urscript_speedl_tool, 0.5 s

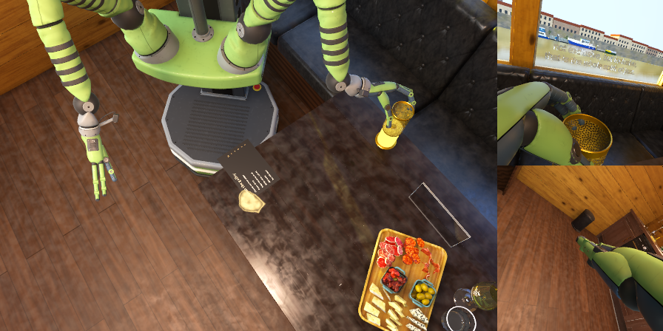R -594 1296 555, -25 96 -9, 18 -5 -98, 31, tips 63 122 85, 27 162 112, 4 174 119. L 435 1215 682, 54 65 -53, -80 22 -55, 77, tips 15 6 145, 23 -86 144, 6 -86 144. Camera 1417, -5 92 39, 100 6 0

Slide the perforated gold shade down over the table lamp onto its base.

speedl(in_tool([0.000, 0.000, 0.000, 0.00, 0.00, 0.00]), a=5) # right
rq_move(188) # right
set_thumb([0.000, 0.000, 0.000]) # right
set_index([0.000, 0.000, 0.000]) # right
set_middle([0.000, 0.000, 0.000]) # right
speedl(in_tool([-0.011, 0.004, 0.010, 0.00, 0.05, -0.01]), a=5) # left
rq_move(122) # left
set_thumb([0.000, 0.000, 0.000]) # left
set_index([0.000, 0.000, 0.000]) # left
set_middle([0.000, 0.000, 0.000]) # left
